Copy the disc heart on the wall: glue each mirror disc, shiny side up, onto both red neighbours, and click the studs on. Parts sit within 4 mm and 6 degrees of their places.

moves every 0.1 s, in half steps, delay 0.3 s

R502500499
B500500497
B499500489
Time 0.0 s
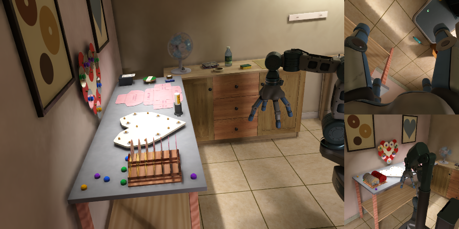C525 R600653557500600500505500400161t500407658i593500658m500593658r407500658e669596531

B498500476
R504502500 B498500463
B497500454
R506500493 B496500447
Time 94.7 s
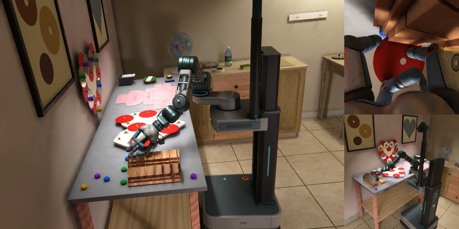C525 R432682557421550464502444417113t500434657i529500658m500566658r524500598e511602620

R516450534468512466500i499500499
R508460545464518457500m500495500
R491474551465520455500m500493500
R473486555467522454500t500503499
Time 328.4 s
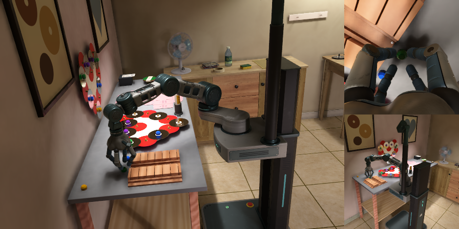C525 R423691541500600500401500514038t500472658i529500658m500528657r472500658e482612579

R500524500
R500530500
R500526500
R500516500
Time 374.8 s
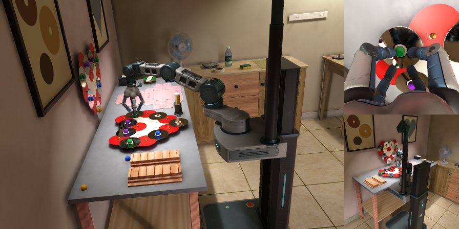C525 R421683685494600504525506403042t500470657i530500657m500530657r470500657e487615649

R504494369498488496500
R502496369498488496500
R504496368496488497500
R504498368497488499500e506484448
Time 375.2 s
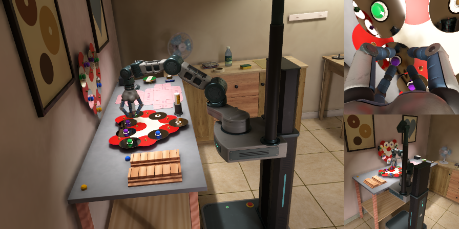C525 R422680659496600504534505406042t500469657i530500657m500530657r470500657e492604638

R504500369499488498500
R504500369498486496500
R504502368496486497500
R503502370497488499500
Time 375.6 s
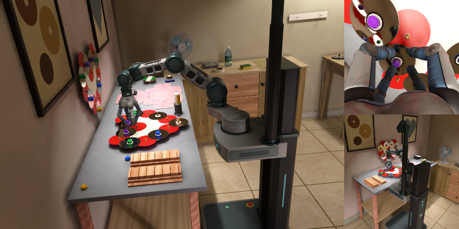C525 R422679631496600503542504409042t500469657i530500657m500530657r470500657e495598626

R504504369499488498500
R504506368498488496500e485510441
R504506368498488496500e482516440
R503512377499488498500
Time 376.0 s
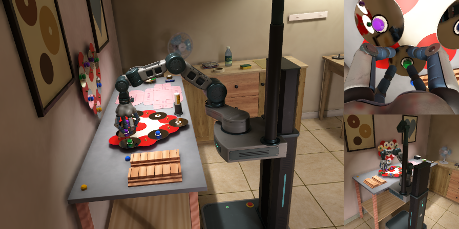C525 R423680603497600502550503414042t500469657i530500657m500530657r470500657e494596614

R503526386497488499500
R503536412497488499500
R501536446
R500528476498496501500
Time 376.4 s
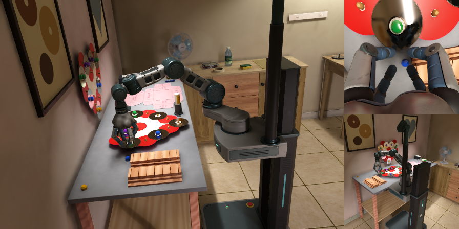C525 R424682575499600501558501418042t500469657i530500657m500530657r470500657e490598600

R500514491
hold
hold
hold
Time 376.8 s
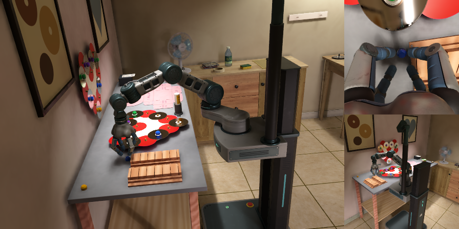C525 R424689565500600500562500421042t500469657i530500657m500530657r470500657e487601593

R499502503t500511500i488500500m500489500r511500500
R500506500
R500508500t500511500i488500500m500489500r511500500
R500508500t500502499i495500498m500496498r504500498
R500506500t500510496i484500492m500485493r515500493
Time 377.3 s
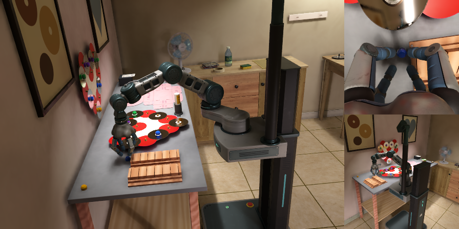C525 R424689565499600500562500421038t500472657i528500658m500528657r472500657e487602593

R500506500t500503499i495500498m500495498r504500498
R500508500t500510495i485500492m500485493r515500493
R500508500t500515491i477500485m500478485r522500486
R500508500t500498501i502500501m500502501r497500502
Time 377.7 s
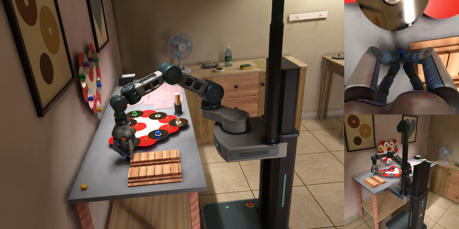C525 R424691565499600500562500421015t500483656i515500655m500516655r484500655e487602593

R500506500t500495503i505500503m500504502r494500503
R500506500r494500503
R500506500t500502500i497500499m500496499r502500499
R500508500t500500502i503500503m500502503r498500503
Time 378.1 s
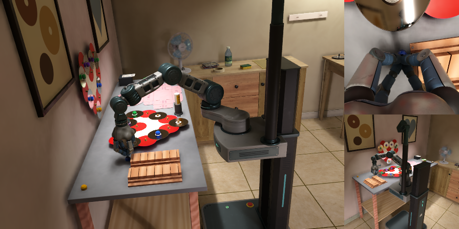C525 R424692565499600500562500421004t500488654i509500653m500511653r490500653e487603593

R500508500t500505498i492500496m500493497r508500497
R499506498t500498501i504500502m500503502r497500502
R496504500t500498501r497500502
R487502500
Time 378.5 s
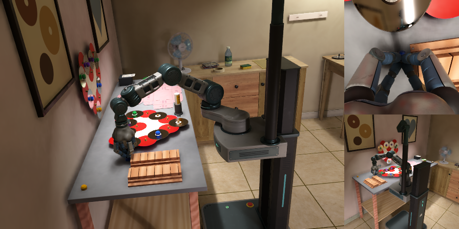C525 R424693565499600500562500421008t500486656i512500655m500513655r487500655e486603592

R479502499
R477502498501500497500
R478500500
R487500500500500500500i502500501
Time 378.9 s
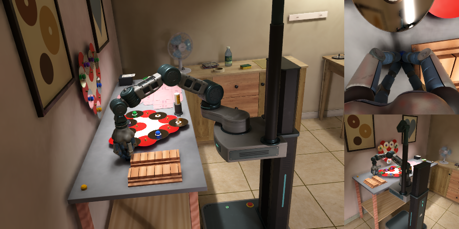C525 R423695565499600500562500421011t500484657i514500657m500515657r485500657e485604592

hold
R500500500
hold
hold
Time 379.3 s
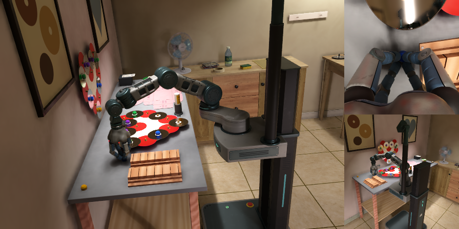C525 R419695564501600500562500421013t500484657i515500657m500516657r484500658e482606591

hold
R500502500t500489500i513500501m500511501r489500500
Ri516500501
R503504501i513500500m500509500
Ri503500499
R500504500i498500499
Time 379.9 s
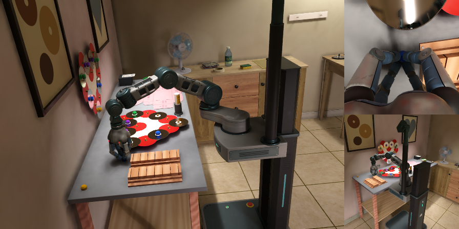C525 R419695564500600500562500421017t500482658i519500658m500518657r482500658e482606591

Rm500501500
R500506500i498500500
R500508500
R500508500
